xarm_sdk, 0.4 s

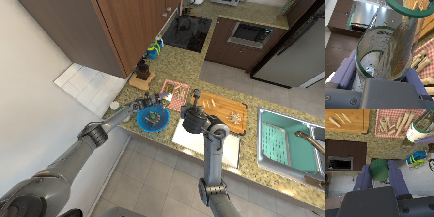R 527 -49 1291, 69 3 -72, -17 98 -12, 31. L 672 104 1107, 57 -82 -2, -3 0 -100, 70. Base. Head 15 63. Camera 221 16 1813, 44 12 -89, 26 -97 0
right.set_servo_cartesian([526.8, -49.0, 1290.5, -170.4, 43.1, -163.5])
right.set_gripper_position(283)
left.set_servo_cartesian([671.7, 104.0, 1107.1, -91.3, -1.4, -145.2])
left.set_gripper_position(636)
base.move(0.0, 0.0, 0.0)
head.move(14.9, 62.9)

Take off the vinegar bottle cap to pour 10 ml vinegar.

right.set_servo_cartesian([527.0, -48.9, 1290.7, -170.4, 43.1, -163.5])
right.set_gripper_position(0)
left.set_servo_cartesian([672.6, 104.3, 1111.6, -90.1, 0.1, -145.2])
left.set_gripper_position(596)
base.move(0.0, -0.1, 0.0)
